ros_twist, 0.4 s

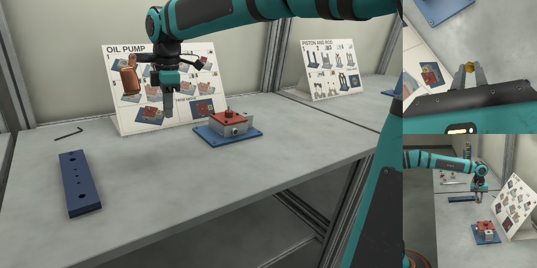R 622 -133 116, 1 1 -100, -86 51 0, 21. Camera 120 297 375, 59 -67 -45, -74 -67 3

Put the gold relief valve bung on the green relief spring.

twist: {linear: {x: -0.097, y: -0.241, z: 0.043}, angular: {x: 0.00, y: 0.00, z: 0.28}}
gripper: {position: 0.000}
